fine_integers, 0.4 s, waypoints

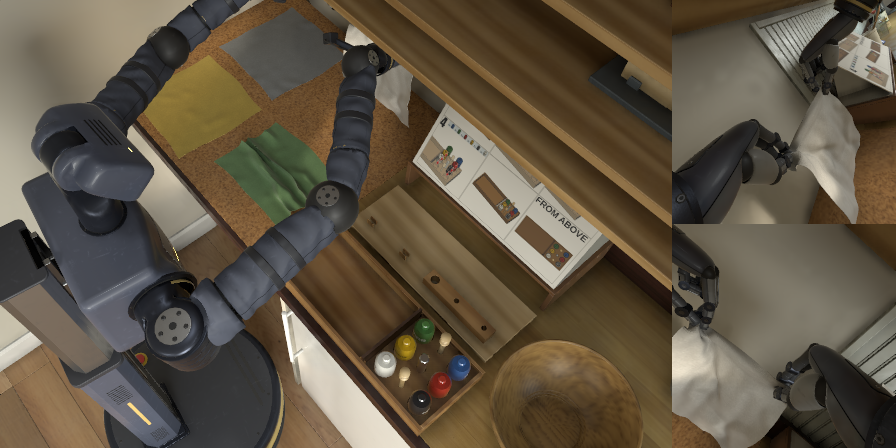R 771 109 252, 42 12 -90, 86 26 44, 0, tips 15 39 125, 24 51 126, 8 49 126, -10 43 56, -22 42 51. L 759 292 234, 33 -29 -90, -68 59 -44, 0, tips 20 -53 120, 22 -62 127, 5 -42 119, -10 -43 56, -22 -42 51. Base. Camera 67 -691 1332, 27 42 -87, 84 -55 0
77150,10892,25193,16842,22678,5162,0,1511,3901,12542,2353,5069,12580,827,4937,12609,-1046,4290,5582,-2199,4208,5107,75924,29213,23449,-11953,26359,-6074,0,2047,-5259,11996,2224,-6230,12735,533,-4176,11910,-984,-4271,5598,-2221,-4168,5050,0,0,0

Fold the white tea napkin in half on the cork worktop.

77125,10823,25065,16852,22685,5147,0,1775,6348,11549,2004,3784,12029,548,3891,11992,-1058,4260,5584,-2142,4150,5128,75843,29420,23317,-11994,26336,-6049,0,1925,-7334,10730,1947,-3549,11640,482,-3831,11665,-997,-4200,5640,-2195,-4170,5039,11,0,-1
